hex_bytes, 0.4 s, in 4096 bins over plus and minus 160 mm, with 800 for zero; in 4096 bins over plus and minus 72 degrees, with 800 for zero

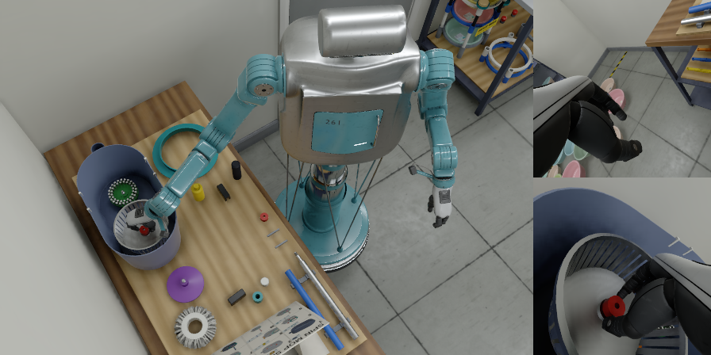R -430 1649 667, -1 100 1, -100 -1 6, 20, tips 15 22 125, 15 70 125, 6 45 63. L 501 1587 677, 0 100 0, -17 0 99, 22, tips 15 -21 124, 15 -72 125, 6 -43 74. Base. Camera 1775, -1 89 46, 100 2 0

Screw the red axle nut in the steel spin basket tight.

8077F980980380432CCE28008008008008008008007F0875800800800800800800C56800800800800800800800800800800800800
